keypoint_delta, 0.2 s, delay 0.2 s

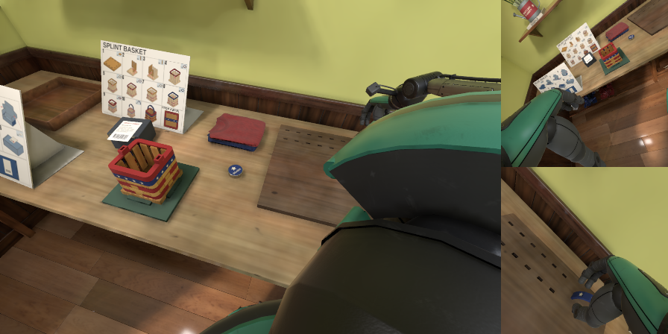R 418 411 590, 1 100 0, 7 0 100, 34, tips 15 22 124, 24 71 125, 6 71 125, -10 40 66, -21 39 59. L -562 80 -156, -1 100 -1, -9 -1 -100, 96, tips 15 12 123, 21 -106 124, 4 -106 125, -13 -107 122, -28 -104 102. Base. Head -44 45. Camera 568, 3 73 68, 100 -4 0

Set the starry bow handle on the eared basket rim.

R591510521493500501511500498t500500500i500501500m500500500r500501500l500500500 L500500500 B500500500
